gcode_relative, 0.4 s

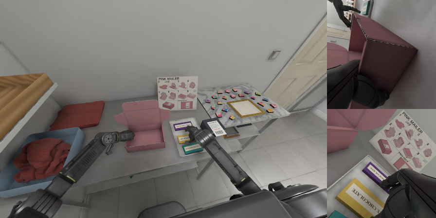R 469 -256 895, 12 -2 -99, 99 -4 12, 69, tips 13 -2 104, 18 79 107, 3 80 105, -10 81 102, -23 82 89. L 557 130 859, 53 3 -85, 0 100 4, 4, tips 12 -32 103, 16 -48 104, 3 -49 104, -10 -50 102, -23 -49 92. Base. Camera 130 -16 1521, 69 -15 -71, -21 -98 0

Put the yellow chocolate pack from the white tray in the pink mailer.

T1 G91 G1 X1.0 Y-0.8 Z-0.8
T2 G91 G1 X0.9 Y-0.8 Z-0.5 A0.0 B0.0 C0.0 S0.0
